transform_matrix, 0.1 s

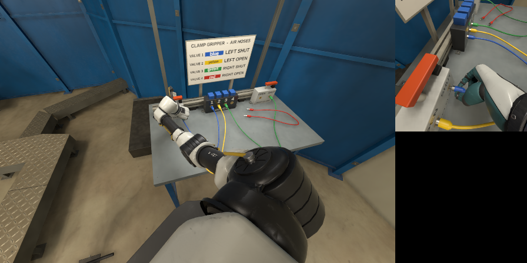R 586 -495 67, 56 -12 -82, -56 -79 -26, 3, tips 16 35 124, 16 60 126, 7 45 63, -10 43 56, -22 41 51. Base. Head -48 49. Camera 44 -62 688, 44 -49 -76, -74 -67 0
matrix: 0.618 -0.557 0.556 0.586 -0.602 -0.789 -0.121 -0.495 0.506 -0.260 -0.823 0.067; gripper: 0.003; thumb: 0.016 0.035 0.124; index: 0.016 0.060 0.126; middle: 0.007 0.045 0.063; ring: -0.010 0.043 0.056; little: -0.022 0.041 0.051
base: 0.000 0.000 0.000
head: -0.839 0.856

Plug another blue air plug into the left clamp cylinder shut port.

matrix: 0.618 -0.554 0.557 0.594 -0.601 -0.790 -0.120 -0.497 0.507 -0.261 -0.822 0.068; gripper: 0.000; thumb: 0.020 0.060 0.114; index: 0.021 0.033 0.114; middle: 0.007 0.045 0.062; ring: -0.010 0.043 0.055; little: -0.021 0.041 0.052
